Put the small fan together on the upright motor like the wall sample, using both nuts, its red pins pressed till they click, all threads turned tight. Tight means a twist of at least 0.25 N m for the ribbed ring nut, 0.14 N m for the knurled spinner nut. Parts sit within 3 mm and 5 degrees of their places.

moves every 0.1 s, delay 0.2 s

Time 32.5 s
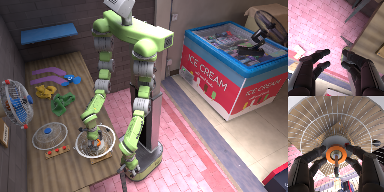C542 R420768428500600501493499600052t519467647i518535647m482533647r482467647e426711505 L479768381500600500422500562030t518523647i518477647m482477646r482523647e494711456

R500499502500444500500 Le500502500
R500499501500443500500
R500501502500443500500
R500500501500443500500m500501500
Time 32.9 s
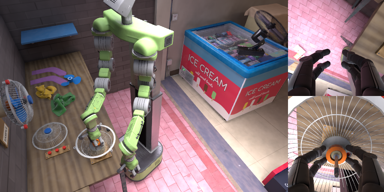C542 R420768428500600500422499562050t519467647i518533647m482532647r482467647e426708505 L479768381500600500422500562030t518523647i518477647m482477646r482523647e494711456

R500499501500444500500
R500498501500444499500
R500499502500447499500t500503500i500497500m500497500r500503500
R500499502499466500500t500509500i500491500m500491500r500509500
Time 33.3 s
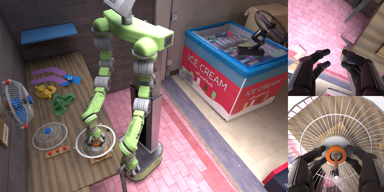C542 R420768428500600500403500475050t519467647i518533647m482533647r482467647e426705505 L479768381500600500422500562030t518523647i518477647m482477646r482523647e494711456

R500499501499487500500t500512500i500487500m500488500r500512500
R500500501500498500500t500505500i500495500m500495500r500505500
Rt500504498i500493498m500493498r500508498
R500500501t500510496i500486495m500485495r500516495
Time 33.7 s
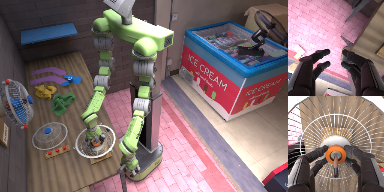C542 R420768428500600500415500447036t519474647i518526648m482527647r482472647e426704505 L479768381500600500422500562030t518523647i518477647m482477646r482523647e494711456

Rt500514495i500481493m500480493r500521493
Rt500513496m500481494
Rm500482494r500520493
hold
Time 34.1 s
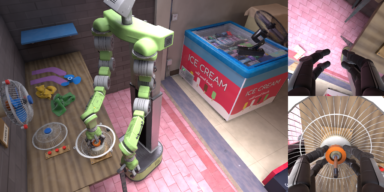C542 R420769428500600500415500447034t519475646i518525646m482526646r482473647e426704505 L479768381500600500422500562030t518523647i518477647m482477646r482523647e494711456

hold
R500499501500523500500
R500499501500546500500
R500499501500556500500
R500499501499557500500
